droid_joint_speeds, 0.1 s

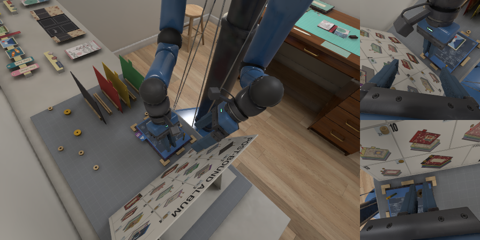R joints -41 22 82 16 -89 132, 450 186 92, 0 38 -93, 100 0 0, 16. L joints 29 -16 140 34 -99 104, 398 254 198, 56 -32 -76, -76 -57 -32, 94. Torso joints 717. Base. Camera 651 390 670, -43 -37 -82, -74 67 8

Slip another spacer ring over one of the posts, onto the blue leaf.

[0.00, 0.00, -0.07, 0.00, 0.07, -0.02, 0.91, 0.00, 0.00, 0.00, 0.00, 0.00, 0.00, 0.00, 0.000, 0.000, 0.000, 0.00]
